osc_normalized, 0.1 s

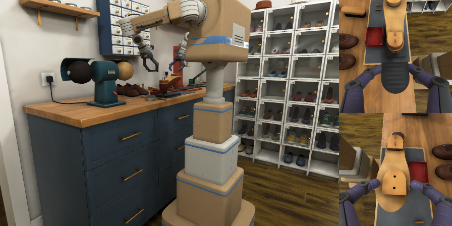R 432 -218 1098, 1 57 -82, 100 -1 1, 56, tips 0 -37 136, 0 36 136. L 430 41 1108, 0 -57 -82, -100 -1 0, 47, tips 0 31 146, 0 -32 146. Base. Camera -510 1153 1135, 57 -79 -22, -81 -59 0

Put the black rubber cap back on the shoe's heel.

[-0.003, 0.008, 0.000, 0.000, 0.000, 0.000, 0.10, 0.000, 0.000, 0.000, 0.000, 0.000, 0.000, 0.000, 0.000, 0.000, 0.000, 0.000, 0.000, 0.49, 0.000, 0.000, 0.000, 0.000, 0.000, 0.000, 0.000, 0.000, 0.000]
